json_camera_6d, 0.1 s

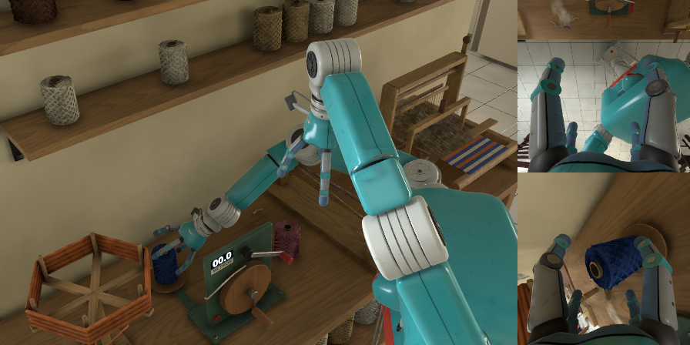R -256 227 1572, -76 57 32, 53 82 -21, 114, tips 0 -66 125, 62 0 126, 0 62 126, -62 0 126. L 113 2 972, 0 80 60, 8 -59 80, 126, tips 0 73 123, 73 0 123, 0 -73 123, -73 0 123. Camera 1239, 1 -80 -59
{"right": {"position": [-0.256, 0.227, 1.572], "rotation": [0.385, -0.010, 0.923, 0.526, 0.824, -0.210], "gripper": 0.114, "thumb": [0.000, -0.066, 0.125], "index": [0.062, 0.000, 0.126], "middle": [0.000, 0.062, 0.126], "ring": [-0.062, 0.000, 0.126]}, "left": {"position": [0.113, 0.002, 0.972], "rotation": [-0.997, -0.051, 0.061, 0.079, -0.594, 0.800], "gripper": 0.126, "thumb": [0.000, 0.073, 0.123], "index": [0.073, 0.000, 0.123], "middle": [0.000, -0.073, 0.123], "ring": [-0.073, 0.000, 0.123]}}

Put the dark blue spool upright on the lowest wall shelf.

{"right": {"position": [-0.267, 0.247, 1.586], "rotation": [0.381, -0.008, 0.925, 0.521, 0.828, -0.208], "gripper": 0.126, "thumb": [0.000, -0.070, 0.124], "index": [0.070, 0.000, 0.124], "middle": [0.000, 0.070, 0.124], "ring": [-0.070, 0.000, 0.124]}, "left": {"position": [0.114, 0.002, 0.972], "rotation": [-0.997, -0.052, 0.060, 0.079, -0.594, 0.800], "gripper": 0.126, "thumb": [0.000, 0.073, 0.123], "index": [0.073, 0.000, 0.123], "middle": [0.000, -0.073, 0.123], "ring": [-0.073, 0.000, 0.123]}}
